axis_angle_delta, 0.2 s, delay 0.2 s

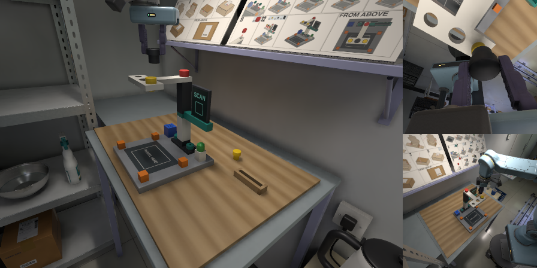R 527 -105 356, 0 -1 -100, 10 -99 1, 34. Camera 43 -358 392, 87 19 -44, 24 -97 5

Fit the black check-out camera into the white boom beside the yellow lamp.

position: 0.9 3.7 -3.4; rotation: 0.08 0.01 -1.00 1.3; gripper: 0.0
